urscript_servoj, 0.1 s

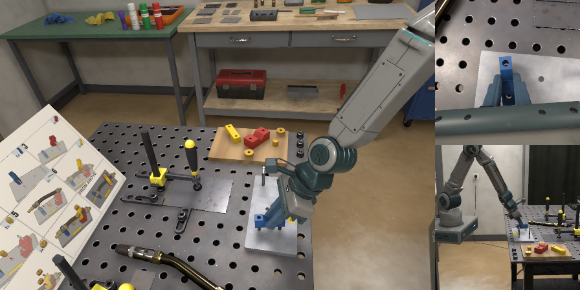R joints 25 26 33 133 40 -4 116, 516 72 51, 44 21 -87, 43 -90 0, 18. Torso joints 513. Base. Camera 391 491 626, 40 -67 -62, -89 -46 -8
servoj([0.4339, 0.4524, 0.5736, 2.3280, 0.6998, -0.0685, 2.0232])
rq_move(214)
set_torso([0.513])
set_base([0.000, 0.000, 0.0000])

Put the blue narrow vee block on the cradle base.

servoj([0.4409, 0.4710, 0.5839, 2.3286, 0.6944, -0.0872, 2.0217])
rq_move(255)
set_base([0.000, 0.000, -0.0002])
